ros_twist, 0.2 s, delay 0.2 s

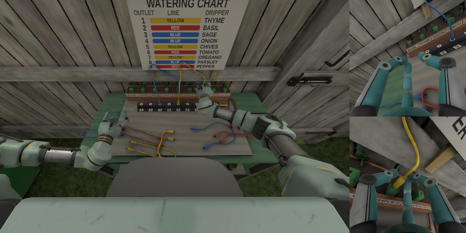R 739 -204 136, 97 -19 -16, -18 -98 9, 16, tips 0 -33 146, 8 4 147, -6 3 146. L 480 296 162, 99 0 -10, 0 -100 0, 17, tips 0 34 147, 8 -4 147, -6 -3 146. Base. Head 0 53. Camera 100 1 636, 60 0 -80, 0 -100 0

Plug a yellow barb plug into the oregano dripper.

right_twist: {linear: {x: -0.120, y: 0.019, z: 0.020}, angular: {x: 0.00, y: 0.00, z: 0.00}}
right_gripper: {position: 0.015}
right_thumb: {thumb_x: 0.000, thumb_y: 0.000, thumb_z: 0.000}
right_index: {index_x: 0.000, index_y: 0.000, index_z: 0.000}
right_middle: {middle_x: 0.000, middle_y: 0.000, middle_z: 0.000}
left_twist: {linear: {x: 0.000, y: 0.000, z: 0.000}, angular: {x: 0.00, y: 0.00, z: 0.00}}
left_gripper: {position: 0.016}
left_thumb: {thumb_x: 0.000, thumb_y: 0.000, thumb_z: 0.000}
left_index: {index_x: 0.000, index_y: 0.000, index_z: 0.000}
left_middle: {middle_x: 0.000, middle_y: 0.000, middle_z: 0.000}
cmd_vel: {linear: {x: 0.000, y: 0.000}, angular: {z: 0.00}}
head: {pan: 0.00, tilt: 0.00}
